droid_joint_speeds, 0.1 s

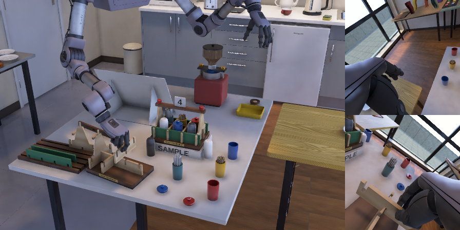R joints 1 21 80 43 -48 -35, 468 -376 144, 3 3 -100, 93 37 3, 3, tips 15 38 124, 21 56 125, 5 56 125, -12 42 56, -28 40 51. L joints 31 20 103 34 -100 5, 573 328 478, -9 -16 -98, -98 16 7, 96, tips 15 12 123, 26 -105 124, 5 -106 125, -16 -106 122, -40 -102 103. Torso joints 678. Base. Camera 1624 -1128 966, -67 60 -44, 67 74 -1

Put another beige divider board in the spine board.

[0.00, -0.02, -0.06, 0.02, 0.04, -0.05, 1.00, 0.000, 0.000, 0.000, 0.000, 0.000, 0.000, 0.000, 0.000, 0.000, 0.000, 0.000, 0.000, 0.000, 0.000, 0.000, 0.00, 0.00, 0.00, 0.00, 0.00, 0.00, 0.00, 0.000, 0.000, 0.000, 0.000, 0.000, 0.000, 0.000, 0.000, 0.000, 0.000, 0.000, 0.000, 0.000, 0.000, 0.000, 0.000, 0.000, 0.000, 0.00]
